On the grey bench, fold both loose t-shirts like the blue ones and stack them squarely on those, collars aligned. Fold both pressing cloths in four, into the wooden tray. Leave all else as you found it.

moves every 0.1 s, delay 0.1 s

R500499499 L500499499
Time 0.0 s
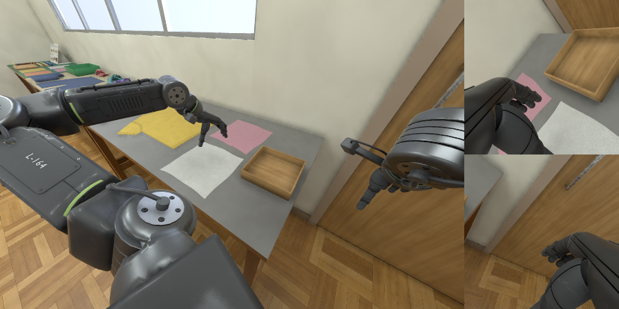C540 R576570301500600500582500558080t513490603i518589604m503590605r489590602l476588586e582503218 L484575363500600500418500442081t513510603i518411604m503411605r489410602l476412586e406532304 E554539

B500502501
B499508503
R499500499 B497516507
B496524510
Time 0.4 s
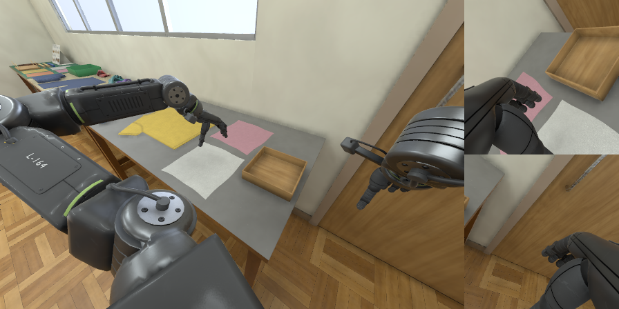C539 R576570301500600500582500558080t513490603i518589604m503590605r489590602l476588586e582503218 L484575363500600500418500442081t513510603i518411604m503411605r489410602l476412586e406533305 E554539

B494531514
B493539517
B492545519
B491550521
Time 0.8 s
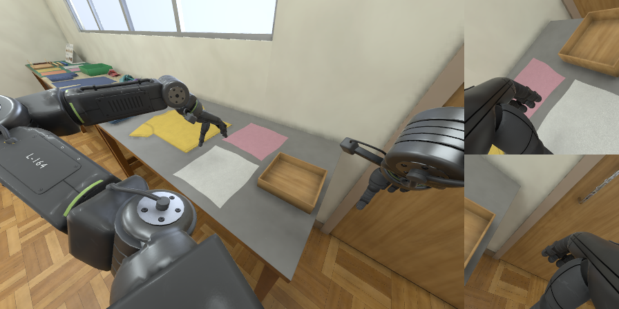C539 R575570301500600500582500558080t513490603i518589604m503590605r489590602l476588586e581503219 L484575363500600500418500442081t513510603i518411604m503411605r489410602l476412586e405533305 E554539

B490555524
B489559526
B489562527
B488563528
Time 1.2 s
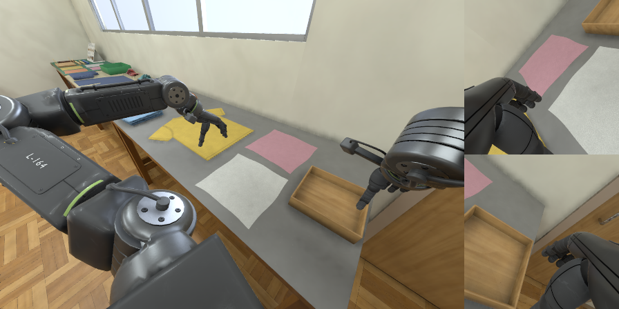C539 R576570301500600500582500558080t513490603i518589604m503590605r489590602l476588586e584503215 L484575363500600500418500442081t513510603i518411604m503411605r489410602l476412586e408533303 E554539

B488564528
B488564528
B489563527
B489560526
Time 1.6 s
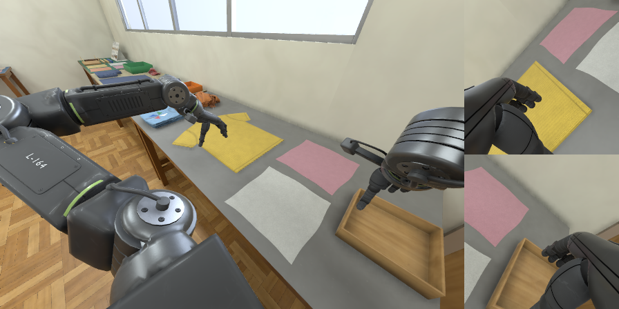C540 R576570301500600500582500558080t513490603i518589604m503590605r489590602l476588586e584503215 L484575363500600500418500442081t513510603i518411604m503411605r489410602l476412586e409532303 E554539

L500499498 B490557524
B490553523
B491548521
B492541518
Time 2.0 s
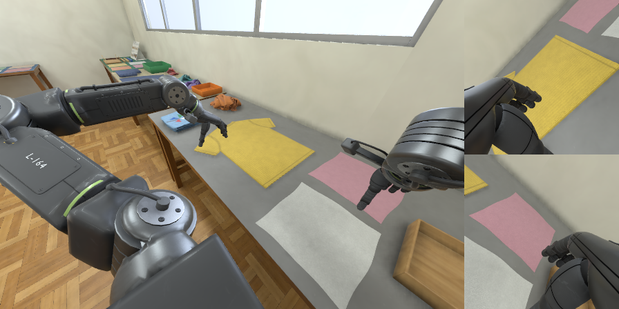C540 R576570300500600500582500558080t513490603i518589604m503590605r489590602l476588586e582503217 L484575362500600500418500442081t513510603i518411604m503411605r489410602l476412586e406532304 E554539

B494535515
B496528512
B497520509
B498511505
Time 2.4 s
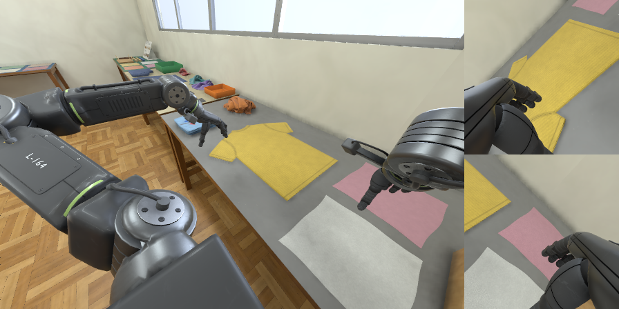C540 R576570300500600500582500558080t513490603i518589604m503590605r489590602l476588586e583503216 L484575362500600500418500442081t513510603i518411604m503411605r489410602l476412586e407532303 E554539

hold
hold
hold
hold
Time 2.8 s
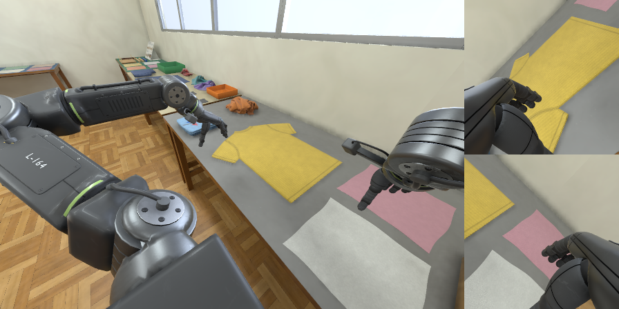C539 R576570301500600500582500558080t513490603i518589604m503590605r489590602l476588586e582503218 L484575362500600500418500442081t513510603i518411604m503411605r489410602l476412586e405532305 E554539

hold
hold
hold
hold
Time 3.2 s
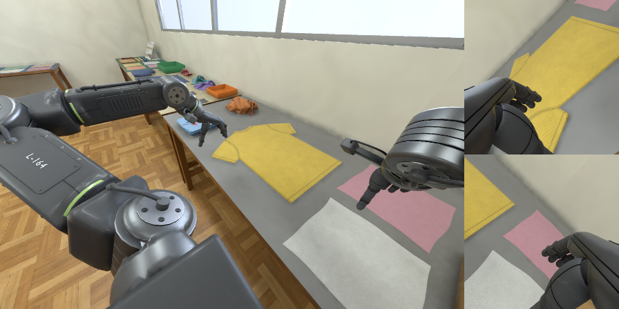C540 R576570301500600500582500558080t513490603i518589604m503590605r489590602l476588586e582503218 L484575363500600500418500442081t513510603i518411604m503411605r489410602l476412586e406533304 E554539

hold
hold
E496501
E478506
E448514
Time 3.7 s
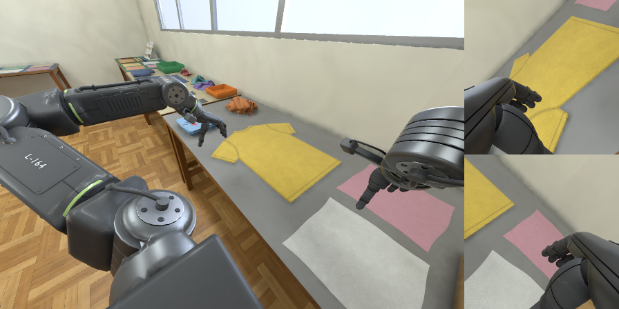C540 R574570302500600500580500560080t513490603i518589604m503590605r489590602l476588586e582503220 L481575362500600500420500440081t513510603i518411604m503411605r489410602l476412586e404532302 E553540

E414524
E384532
E367537
E364538
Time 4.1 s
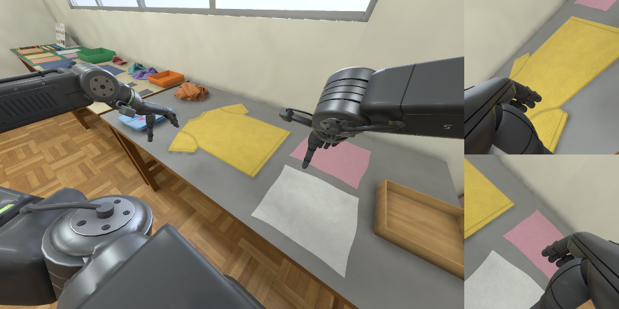C545 R544568325500600500555500583080t513490603i518589604m503590605r489590602l476588586e580501250 L436573349500600500445500416081t513510603i518411604m503411605r489410602l476412586e384530266 E533545

E377534
E403527
E439517
hold
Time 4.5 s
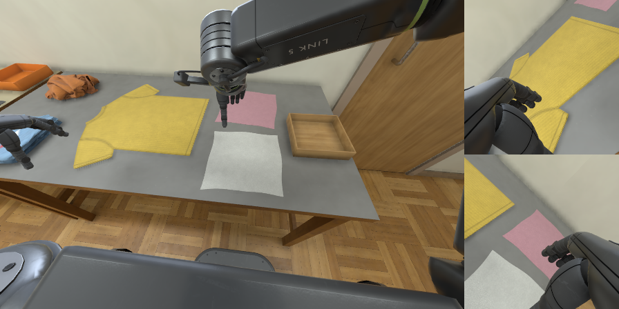C553 R492565337500600500508500600080t513490603i518589604m503590605r489590602l476588586e560499289 L386570306500600500492500400081t513510603i518411604m503411605r489410602l476412586e381528208 E504553

hold
hold
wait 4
R501497499 L501497499
R501492499e499493500 L501492499e500493500
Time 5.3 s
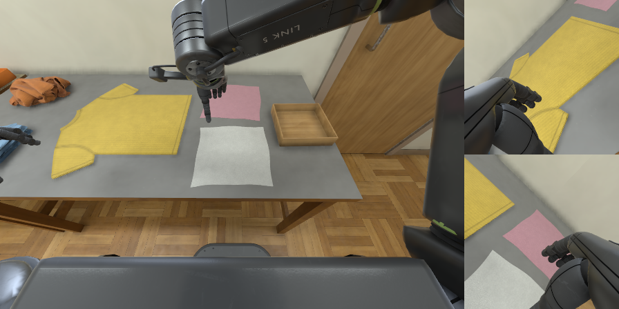C554 R485565336500600500501500600080t513490603i518589604m503590605r489590602l476588586e556498293 L381570298500600500499500400081t513510603i518411604m503411605r489410602l476412586e383527201 E500554

R501486499e499486500 L501486499e500486500
R501479499e499479501 L501479499e500479500
R501474499e499475500 L501473499e499475501
R501468499e500473499 L501467499e499473501
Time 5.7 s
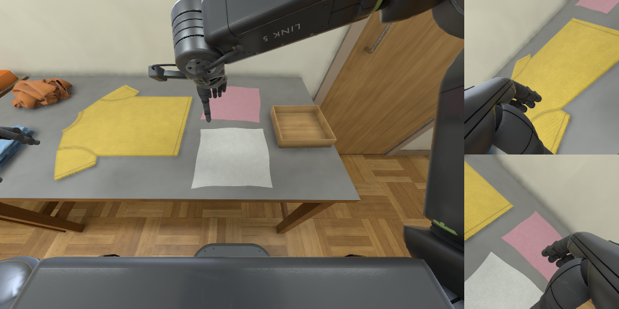C554 R485564336500600500501500600080t513490603i518589604m503590605r489590602l476588586e556498293 L381570298500600500499500400081t513510603i518411604m503411605r489410602l476412586e383527201 E500554

R501467499e500472499 L501467499e500473501
R501469499e500473500 L501469499e500473501
R501471499e500473500 L501471499e500473500
R501472499e500473500 L501472499e500474501
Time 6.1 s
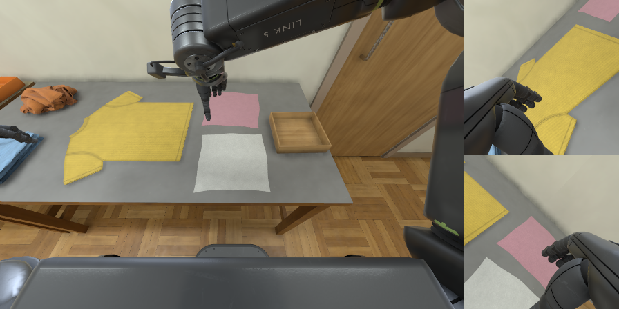C554 R485563336500600500501500600080t513490603i518589604m503590605r489590602l476588586e556497293 L381568298500600500499500400081t513510603i518411604m503411605r489410602l476412586e383526201 E500554

R501473499e499474500 L501473499e500474500
R501474499e499474501 L501474499e500475500
R501473499e499474501 L501473499e500474500
R501474499e499474501 L501473499e499473501
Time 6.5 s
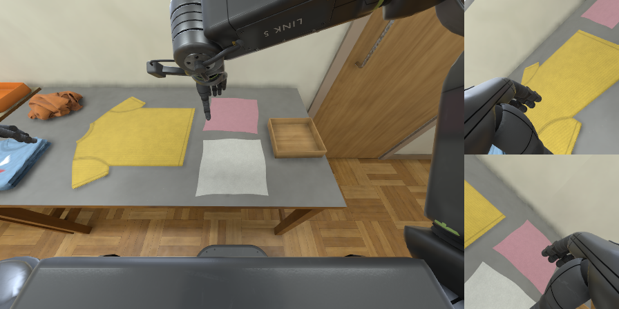C554 R485563336500600500501500600080t513490603i518589604m503590605r489590602l476588586e556497293 L381568298500600500499500400081t513510603i518411604m503411605r489410602l476412586e383526201 E500554

R501473499e499473500 L501472499e500473501
R501472499e499473500 L501472499e500473501
R501473499e499474500 L501473499e500474500
R501473498e499474501 L501473499e500474500
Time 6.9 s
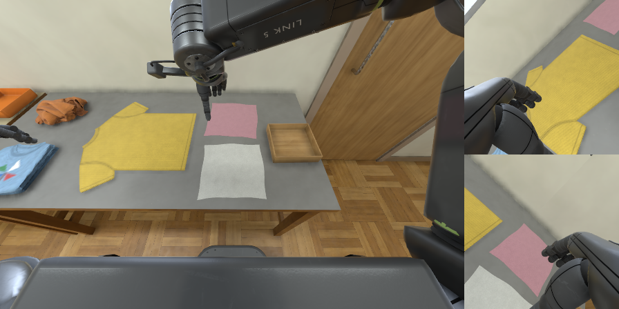C554 R485563336500600500501500600080t513490603i518589604m503590605r489590602l476588586e556497293 L381568298500600500499500400081t513510603i518411604m503411605r489410602l476412586e383526201 E500554

R501473499e500474501 L501472499e500474500
R501473499e499473501 L502473499e499474500
R502471499e499472500 L502471499e500472500
R502472499e499472500 L502472499e500472500
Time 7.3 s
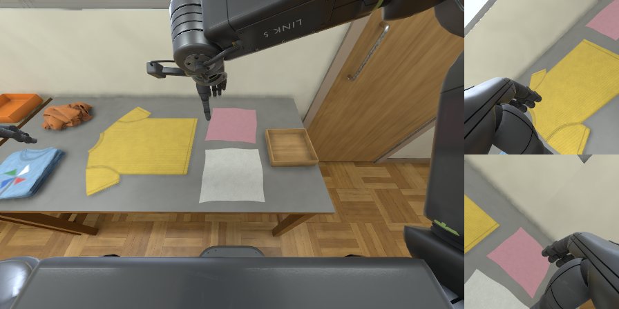C554 R485563336500600500501500600080t513490603i518589604m503590605r489590602l476588586e556497293 L381568298500600500499500400081t513510603i518411604m503411605r489410602l476412586e383526201 E500554

R501472498e499473500 L501472499e500472500
R501475499e499474501 L501475499e500474500
R501480499e498476502 L501480499e499475500
R501487499e498483502 L501486499e499482500
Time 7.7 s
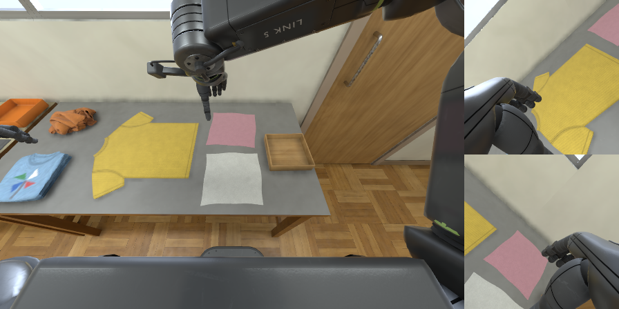C554 R485563336500600500501500600080t513490603i518589604m503590605r489590602l476588586e556498293 L381568298500600500499500400081t513510603i518411604m503411605r489410602l476412586e383527201 E500554

hold
hold
hold
hold
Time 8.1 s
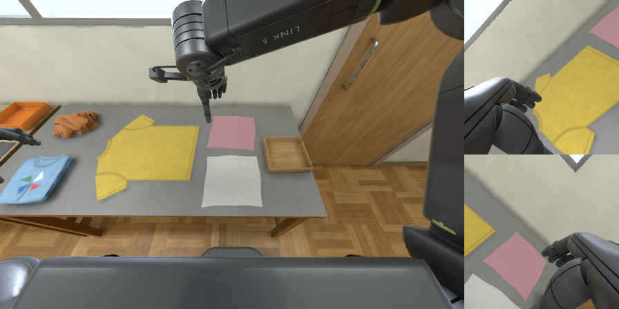C554 R485565336500600500501500600080t513490603i518589604m503590605r489590602l476588586e556498293 L381570298500600500499500400081t513510603i518411604m503411605r489410602l476412586e383527201 E500554

L502501499
L505507501498499498500e496504505
L511519505496499495500e490511512
L518531510493498493500e484517522
L527544515490497491500e479524531
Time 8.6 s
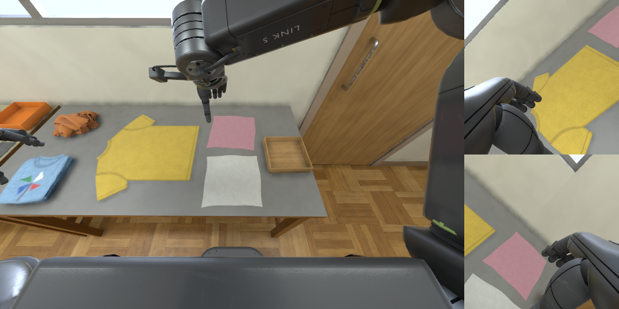C554 R485565336500600500501500600080t513490603i518589604m503590605r489590602l476588586e556498293 L382572299502600498500498400081t513510603i518411604m503411605r489410602l476412586e381528202 E500554

L538555518487497490500e476530541
L550562521484497490500e475534553
L561567521483497492500e478536565
L571568520482497495500e482537575
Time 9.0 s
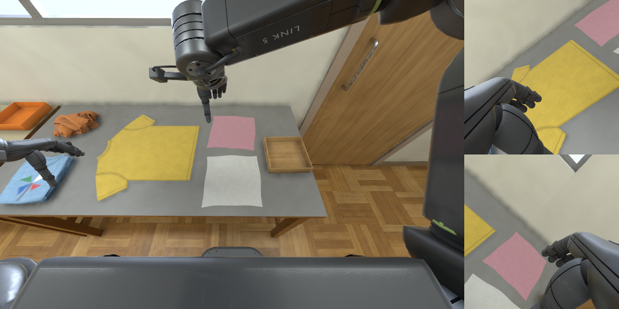C554 R485565336500600500501500600080t513490603i518589604m503590605r489590602l476588586e556498293 L394589304514598485502484401081t513510603i518411604m503411605r489410602l476412586e374538214 E500554

L580567517484497499500
L585562513487498503500e498536590
L588557509491499507500e509532595
L587550504496500510500e521525597
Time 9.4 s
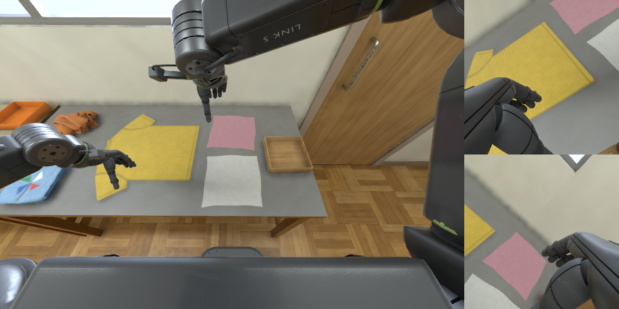C555 R485565336500600500501500600080t513490603i518589604m503590605r489590602l476588586e556498293 L422614310517592464505463407081t513510603i518411604m503410605r489410602l476412586e371552248 E500554

L583542500502501512500e531515596
L576534496508502512500e541507591
L569527494513503511500e548502584
L561521492516504508500e552498574
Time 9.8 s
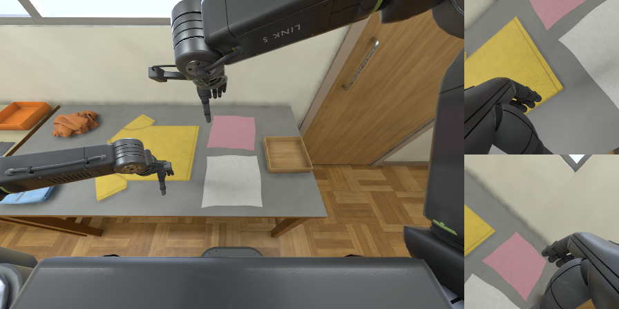C555 R485565336500600500501500600080t513490603i518589604m503590605r489590602l476588586e556498292 L448629310504594466508465407081t513510603i518411604m503410605r489410602l476412586e383556279 E500554

L553515492518504505500e556494565
L545510492518505502500e555491554
L537506492517505499500e552490543
L530503493515505498500e546489534
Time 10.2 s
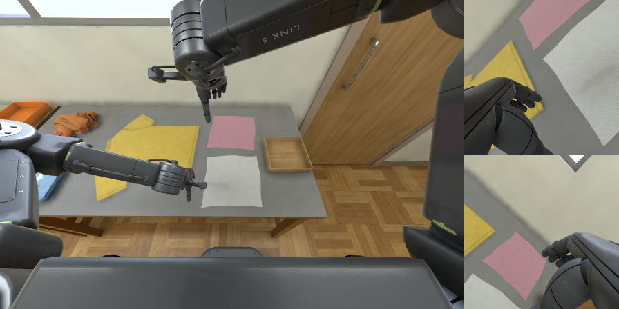C555 R485565336500600500501500600080t513490603i518589604m503590605r489590602l476588586e555498292 L465634308497599485505485401081t513510603i518411604m503410605r489410602l476412586e401554298 E500554

L523501494512505497500e538489525
L517500495509504497500e529490518
L510500496e519495510
L505500497503501499500e510498505
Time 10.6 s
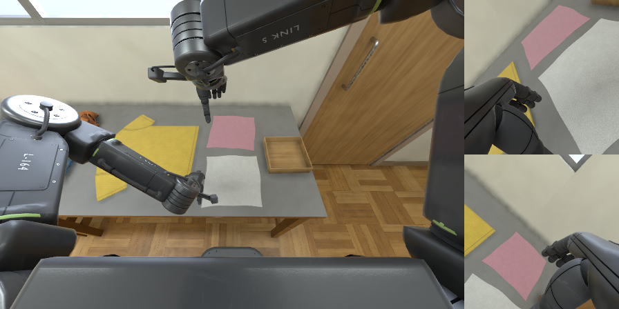C555 R485565336500600500501500600080t513490603i518589604m503590605r489590602l476588586e555498292 L471635307499600497500497400081t513510603i518411604m503410605r489410602l476412586e410552304 E500554

hold
L501499499
hold
hold
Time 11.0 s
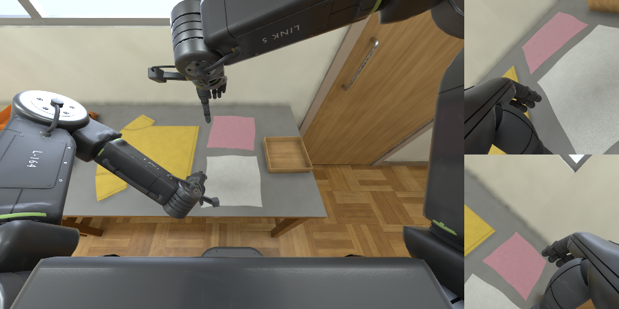C555 R485565336500600500501500600080t513490603i518589604m503590605r489590602l476588586e555498292 L473635307500600500499500400081t513510603i518411604m503410605r489410602l476412586e413551305 E500554

hold
hold
L501499498
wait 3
L501499499
R500501497499501502500
R498505495496503505500
R494512490492507511500e503506504
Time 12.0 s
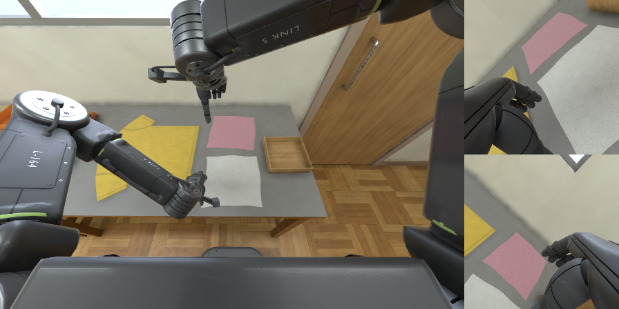C555 R485565336499600499502501600080t513490603i518589604m503590605r489590602l476588586e556498293 L473635306500600500499500400081t513510603i518411604m503410605r489410602l476412586e413551305 E500554

R490519485486511518500e505508506 Le502497501
R486525479481517525500e507510507
R482529473474524531500e510513510
R479530469467531536500e512516512
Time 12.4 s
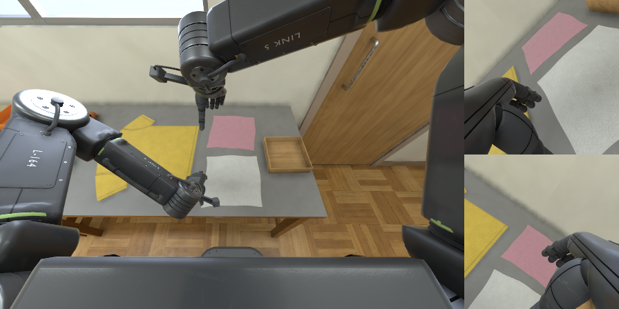C555 R481570332482598488511514598080t513490603i518589604m503590605r489590602l476588586e557500294 L473635307500600500499500400081t513510603i518411604m503410605r489410602l476412586e413551306 E500554

R476528465460539539500e513520513
R475524465453548541500e515523514
R476519467445556541500e517526515
R479515473437564540500e519528515
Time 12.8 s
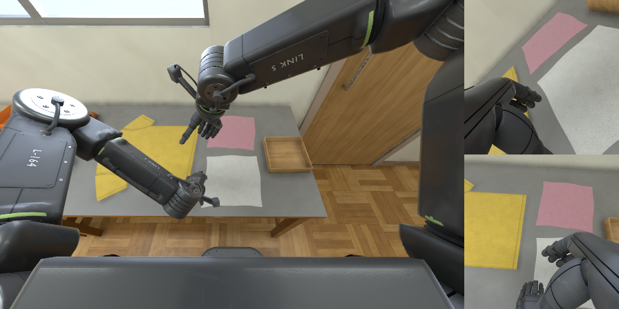C555 R472579320435570470531560573080t513490603i518589604m503590605r489590602l476588586e560505298 L473635306500600500499500400081t513510603i518411604m503410605r489410602l476412586e413551306 E500554

R485512482429570538500e521531515
R492512492422575535500e522534514
R500514501416579532500
R510521509412581530500
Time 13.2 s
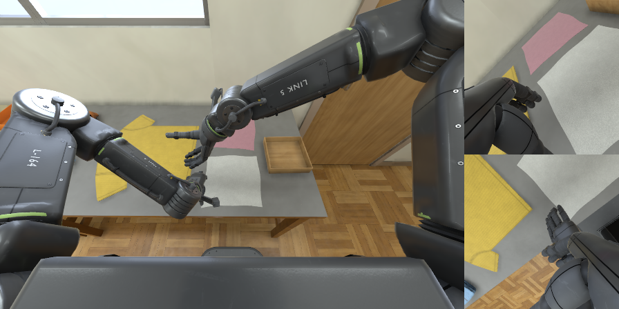C555 R464582315402514513510596473080t513490603i518589604m503590605r489590602l476588586e567516303 L473635306500600500499500400081t513510603i518411604m503410605r489410602l476412586e413551306 E500554

R521529515410582528500e524540510
R533538517410582528500e524539507
R543546514412582528500e522537505
R550552509417582528500e521537503
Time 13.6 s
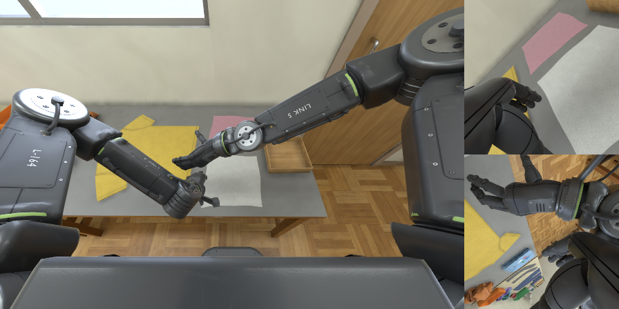C555 R470591321434528569441537428080t513490603i518589604m503590605r489590602l476588586e573526305 L473635306500600500499500400081t513510603i518411604m503410605r489410602l476412586e413551306 E500554

R557556503424582526500e520536501
R562558496432580523500e518534499
R565556489442578520500e517530498
R566552482452574517500e513525498
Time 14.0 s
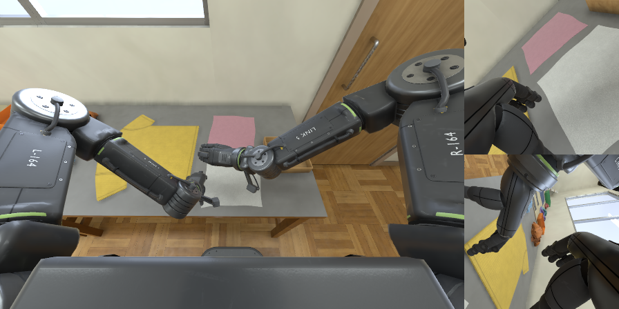C555 R489610323482580557404473508080t513490603i518589604m503590605r490590602l476588586e580537306 L473635306500600500499500400081t513510603i518411604m503410605r489410602l476412586e413550306 E500554

R565546477461569512500e511523497
R561539474470563508500e511521497
R555532474477555505500e509520496
R548525475483546502500e508515497
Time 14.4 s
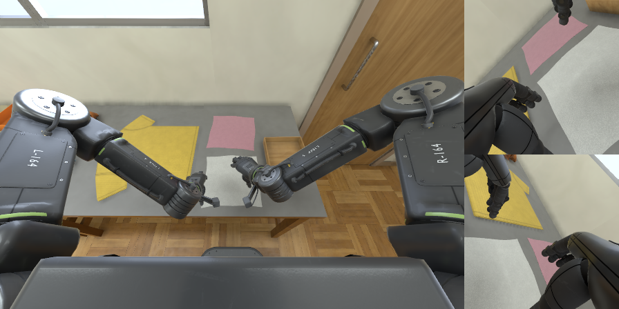C555 R513629314497599515456486589080t513490603i518589604m503590605r490590602l476588586e586548304 L473635307500600500499500400081t513510603i518411604m503410605r489410602l476412586e413551306 E500554

R539518478488536500500e505510498
R530512482492527499500e503508498
R519507488495517499500e501504499
R510503493498509499500e500502500
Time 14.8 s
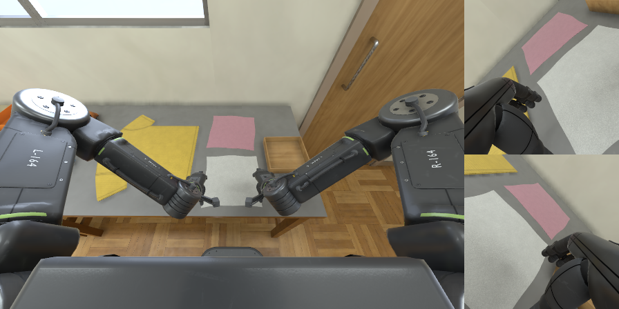C555 R525634308499600502493498600080t513490603i518589604m503590605r490590602l476588586e588551303 L473635307500600500499500400081t513510603i518411604m503410605r489410602l476412586e413551306 E500554

Re499502500
R501500499500501499500
hold
hold
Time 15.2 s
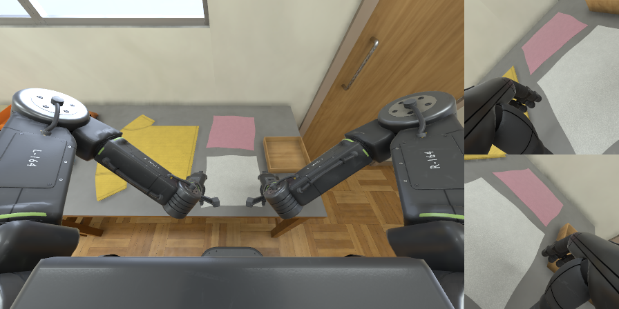C555 R527635306500600500501500600080t513490603i518589604m503590605r490590602l476588586e588551303 L473635307500600500499500400081t513510603i518411604m503410605r489410602l476412586e413550306 E500554

hold
hold
hold
R499499498
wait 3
R500502499r500499500l500499500 L500502499r500501500l500501500
R500504499t500506502i500497501m500498500r500497500l500498501 L500504499t500494502i500503501m500502500r500503500l500502501
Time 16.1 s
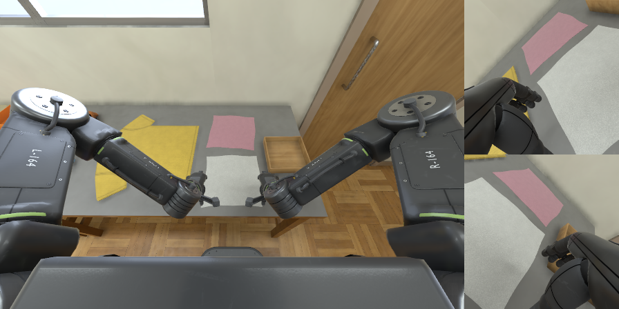C555 R527635306500600500501500600080t513490603i518589604m503590605r490590602l476588586e587551303 L473635307500600500499500400081t513510603i518411604m503410605r489410602l476412586e413550306 E500554

R500507499t500502501i500498501r500498500l500499501e496502502 L500506499t500498501i500502501r500502500l500501501
R500508499t500507502i500496501m500498500r500496500l500498502 L500508499t500493502i500504501m500502500r500504500l500502501
R500509499t500517503i500490503m500494501 L499509498t500483503i500510503m500506501
R501511499t500504500i500496500m500495500r500496500 L499511498t500496500i500503500m500505500r500504500
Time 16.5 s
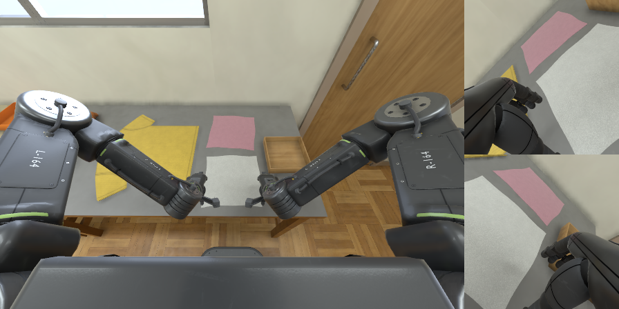C555 R527637306500600500501500600080t513493604i518586605m503588605r490587602l476586587e587552304 L473637307500600500499500400081t513507604i518414605m503412605r490413602l476414587e413552306 E500554

R501512499t500499499m500495500r500497500l500498501 L499512499t500501499m500505500r500503500l500501501
R501513499t500495498i500502498m500496499r500495500 L500513499t500505498i500498498m500504499r500505500l500502501
R500513499i500501500m500499500l500498501 L500514499t500501499i500502499m500504500
R500514500t500509501i500495501m500497500r500494500l500494503 L499514499t500493501i500504501m500502500r500506500l500504502e503508501
